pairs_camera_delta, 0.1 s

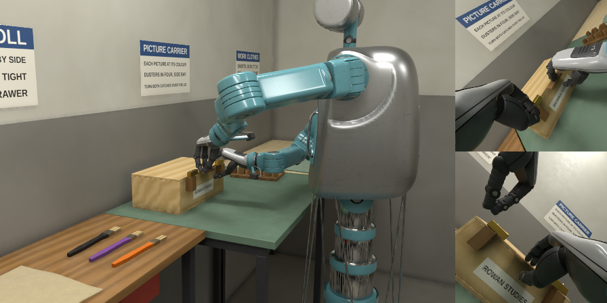R -50 68 1533, -69 58 42, -59 -80 12, 23, tips 15 28 125, 21 65 126, 4 66 126. L -74 54 1402, -17 91 37, 62 39 -68, 0, tips 15 -41 124, 21 -50 125, 4 -49 125. Base. Camera 465, 1 -98 -18

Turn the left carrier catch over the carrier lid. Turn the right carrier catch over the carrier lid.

R: position x=+17 y=-7 z=+13 rotation rx=-1.8 ry=-4.0 rz=-9.5 grip=-10 thumb thumb_x=+0 thumb_y=+6 thumb_z=+0 index index_x=+0 index_y=-7 index_z=+0 middle middle_x=+0 middle_y=-6 middle_z=+0 | L: position x=+2 y=+3 z=+16 rotation rx=-0.1 ry=-0.2 rz=+0.1 grip=+1 thumb thumb_x=+1 thumb_y=-3 thumb_z=-1 index index_x=+0 index_y=+2 index_z=+0
